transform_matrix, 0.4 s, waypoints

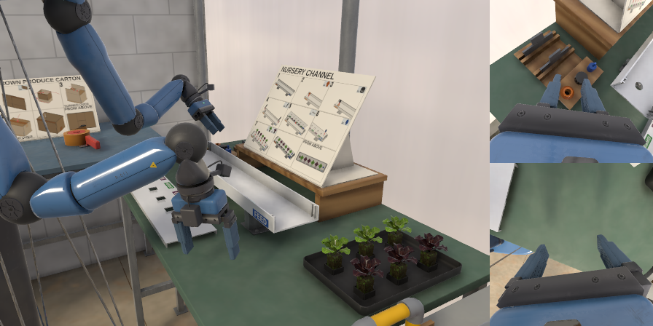R 537 -93 909, 12 9 -99, 98 -17 11, 94. L 338 645 962, 67 -18 -72, -24 -97 1, 40. Base. Camera 758 -739 1321, -21 92 -33, 98 22 -2
right matrix: 0.162 0.979 0.122 0.537 0.981 -0.173 0.088 -0.093 0.107 0.105 -0.989 0.909; gripper: 0.094
left matrix: 0.698 -0.245 0.673 0.338 -0.171 -0.970 -0.176 0.645 0.696 0.008 -0.718 0.962; gripper: 0.040
base: 0.000 0.000 0.000

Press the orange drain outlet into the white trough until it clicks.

right matrix: 0.162 0.979 0.122 0.536 0.981 -0.173 0.088 -0.093 0.107 0.105 -0.989 0.908
left matrix: 0.700 -0.242 0.672 0.338 -0.171 -0.970 -0.171 0.645 0.693 0.005 -0.721 0.957
